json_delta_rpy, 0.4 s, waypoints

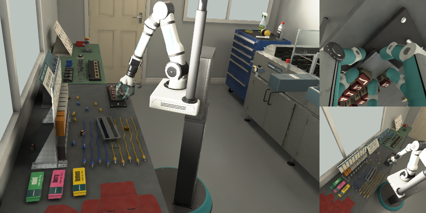R 427 -61 43, 26 20 -94, 90 30 31, 47, tips 0 -31 147, 30 -10 146, 19 25 147, -18 26 146, -30 -10 147. Base. Camera -221 1751 883, 19 -89 -42, -97 -24 8

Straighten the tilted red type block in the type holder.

{"arm": {"position": {"x": 1.2, "y": -0.9, "z": 5.3}, "rotation": {"roll": -0.4, "pitch": 7.3, "yaw": 0.0}, "grip": 0.29, "thumb": {"thumb_x": 0.0, "thumb_y": -0.6, "thumb_z": 0.0}, "index": {"index_x": -0.2, "index_y": -0.1, "index_z": 0.0}, "middle": {"middle_x": -0.7, "middle_y": -0.6, "middle_z": -0.8}, "ring": {"ring_x": -1.0, "ring_y": -2.0, "ring_z": 0.0}, "little": {"little_x": 0.9, "little_y": 1.9, "little_z": -0.9}}, "base": {"forward": 0.0, "left": 0.2, "turn_left": 0.0}}
